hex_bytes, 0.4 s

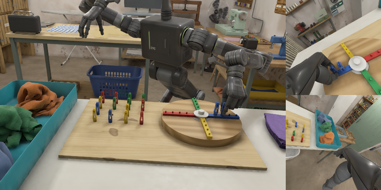R -244 236 1237, 0 100 0, -62 0 -78, 96, tips 15 -12 123, 21 106 124, 4 106 125, -13 107 122, -28 104 102. L 341 434 818, -18 98 -6, 0 6 100, 0, tips 16 -35 124, 16 -55 126, 6 -45 62, -10 -43 56, -22 -42 51. Base. Camera 510, 2 42 91, 100 -4 0

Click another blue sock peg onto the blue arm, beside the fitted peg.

80E80D80380080080000080080080080080080080080080080080080080080080081B7E9763800800800FC27FB89E82B7E5747828800800800800800800800800800800800800
